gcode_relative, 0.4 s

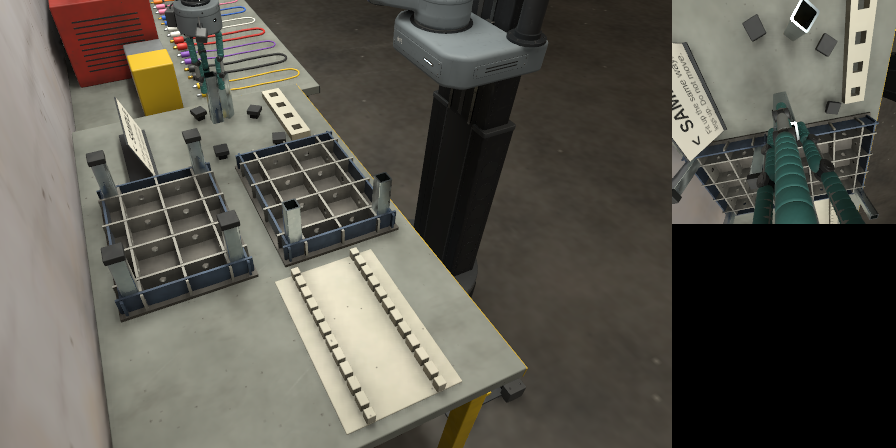R 616 -158 180, 1 -1 -100, -85 -53 0, 35. Base. Camera 808 994 783, -30 -65 -70, -91 42 0

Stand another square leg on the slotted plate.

G91 G1 X-16.0 Y85.5 Z1.6 A0.0 B0.2 C-1.3 S0.0
